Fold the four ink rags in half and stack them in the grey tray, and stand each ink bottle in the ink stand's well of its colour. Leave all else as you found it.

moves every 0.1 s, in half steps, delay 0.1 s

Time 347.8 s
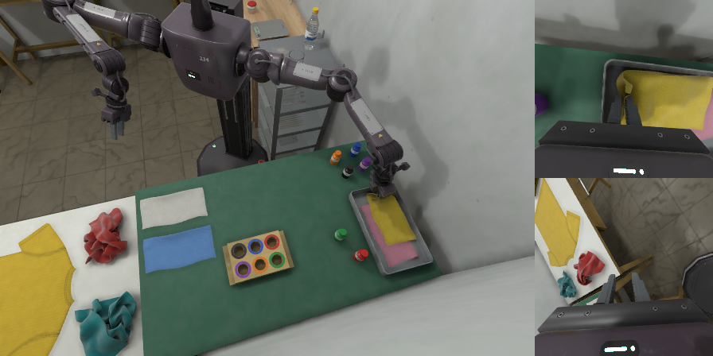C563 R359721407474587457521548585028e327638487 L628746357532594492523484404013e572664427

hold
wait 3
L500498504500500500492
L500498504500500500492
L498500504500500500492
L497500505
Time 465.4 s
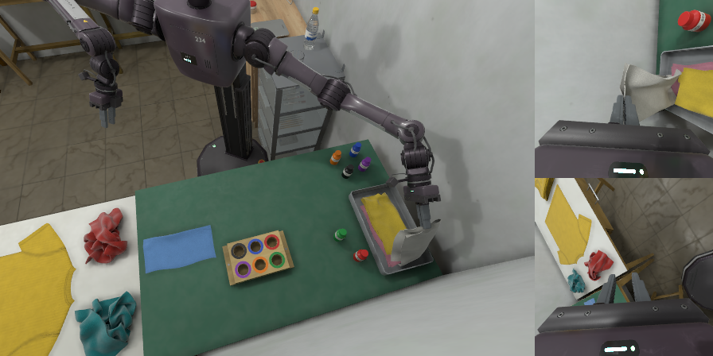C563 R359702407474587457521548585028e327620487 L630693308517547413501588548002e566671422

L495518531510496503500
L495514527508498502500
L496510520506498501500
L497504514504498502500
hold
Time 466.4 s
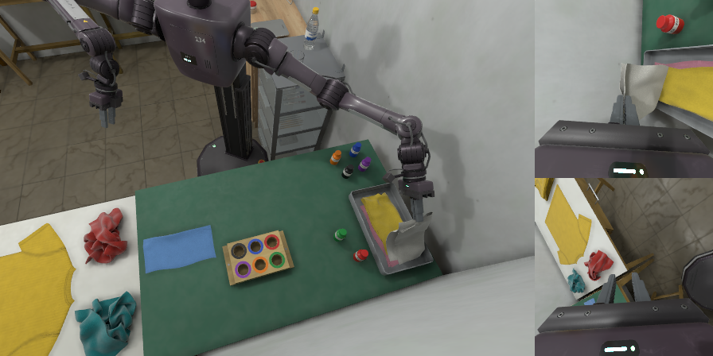C563 R359702407474587457521548585028e327620487 L629697314518555418497583555002e567674425

hold
hold
hold
L497502510502500501500
L496506516504498502500
L495510522505498503500
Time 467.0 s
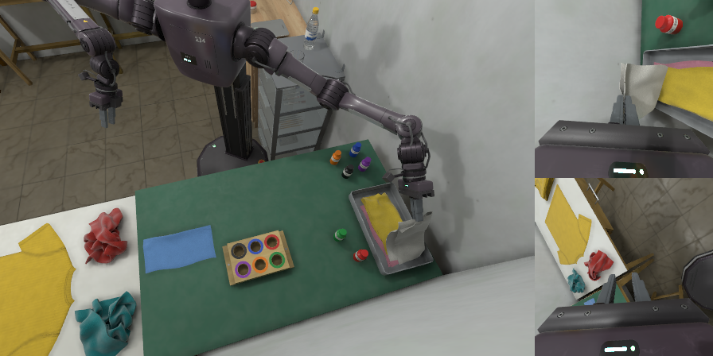C563 R359702407474587457521548585028e327620487 L629698315518556419496583556002e567675426

L494514529508498502500
L496514529510498503500
L494514529509498505500
L494516529510498503500
L495520527510498503500
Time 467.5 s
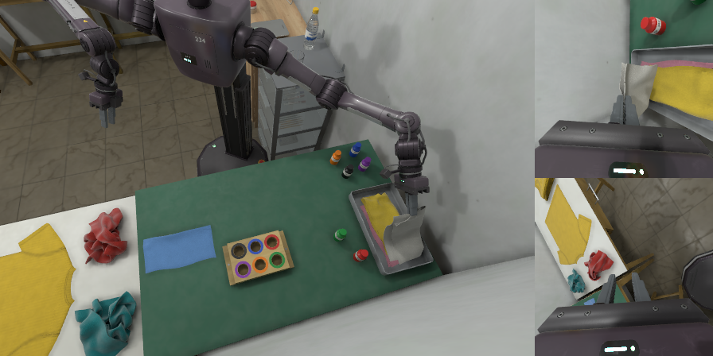C563 R359702407474587457521548585028e327620487 L628703322518563424493577563002e567677429

L496520525507498504500
L496520525508498502500
L496522525510500503500
L495522522509500505500
L495520522508498502500
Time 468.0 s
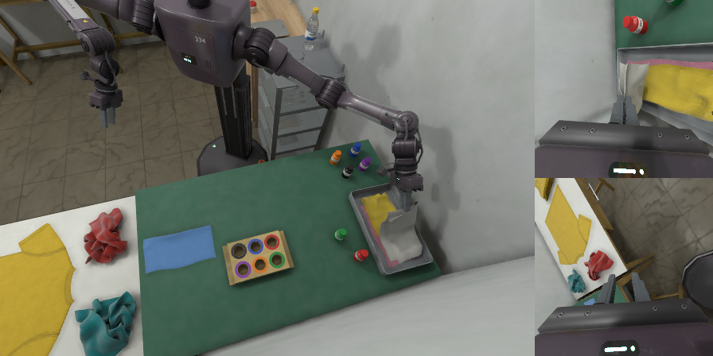C563 R359702407474587457521548585028e327620487 L627710328516569430490572569002e567679431

L497520523508498502500
L496516520505500503500
L496510516504500502500
L497504510
L498500504502500501500
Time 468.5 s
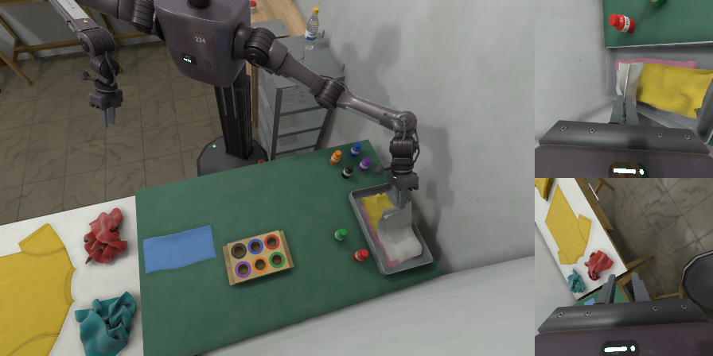C563 R359702407474587457521548585028e327620487 L627714332516573433488568572002e566680432

hold
hold
hold
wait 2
L498502508503500499500e503494508
L497510514504500500500e503496508
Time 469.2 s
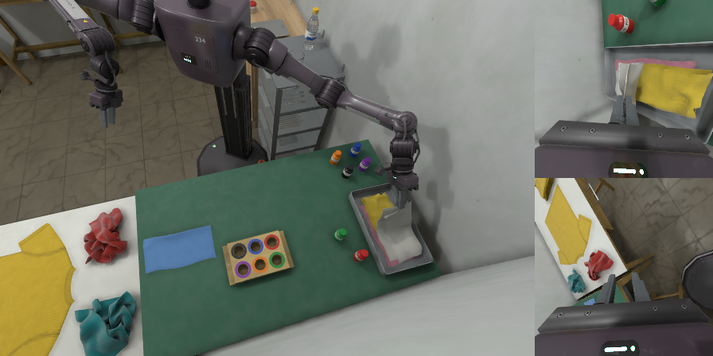C563 R359702407474587457521548585028e327620487 L627714332516574434488567573002e567679433

L496518520505500503500
L494524524507498504500
L493526526508498502500
L495526527510500503500
L496526525510500503500
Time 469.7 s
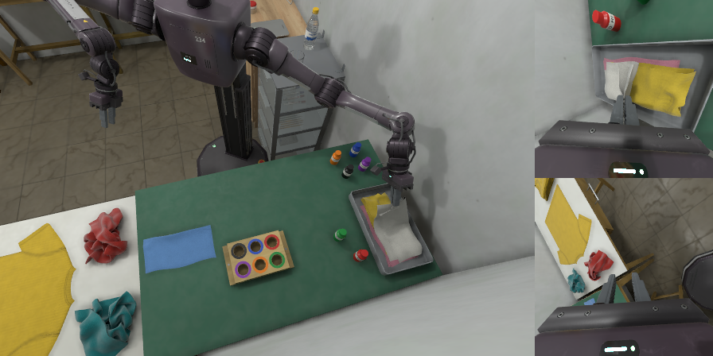C563 R359702407474587457521548585028e327620487 L626721338514579440486562577002e567681435

L496526525508498502500
L494528524507498504500
L494526524509500505500
L494526524510500503500
L495524522508498502500
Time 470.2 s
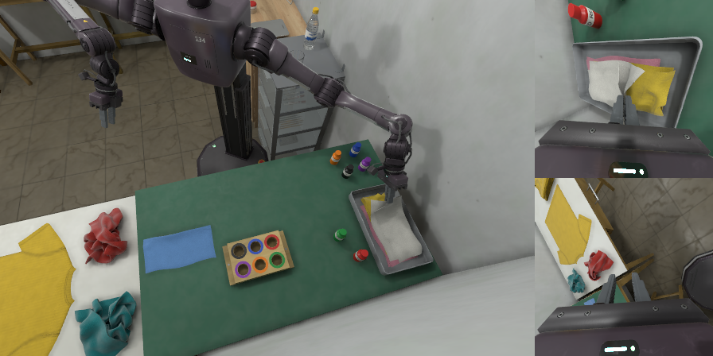C563 R359702407474587457521548585028e327620487 L625729344513584447484555582002e566682436

L492526523508498502500
L493526521508498502500
L494524520507498504500
L496522516505498503500
L497520514504500502500
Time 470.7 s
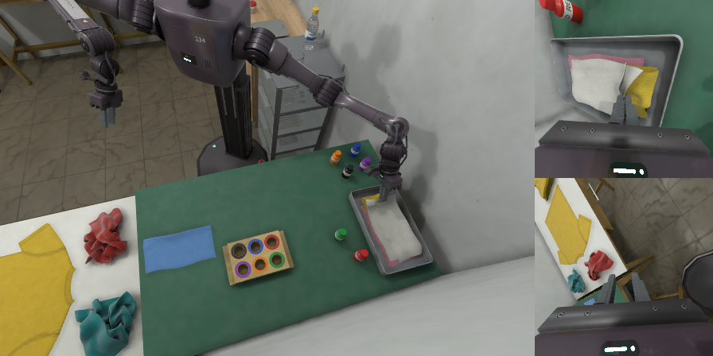C563 R359702407474587457521548585028e327620487 L624737349512587453481549585002e566684437

L497518514504500502500
L496514512502498501500
L497510510502498501500
hold
hold
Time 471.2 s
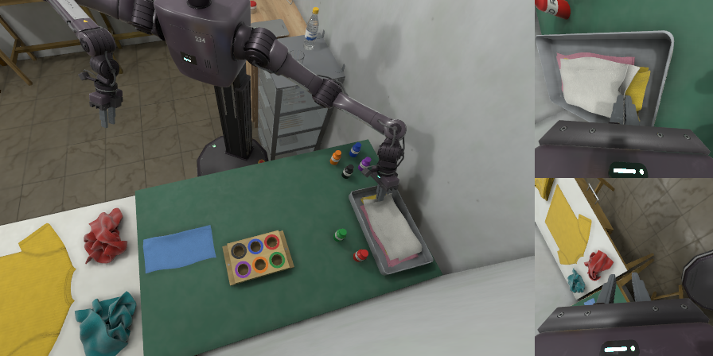C563 R359702407474587457521548585028e327620487 L623741351511588454479547586002e565685438

hold
L498502504500500500512
L497506505
L496504507502500501500
L499502506
L500500504503500499500
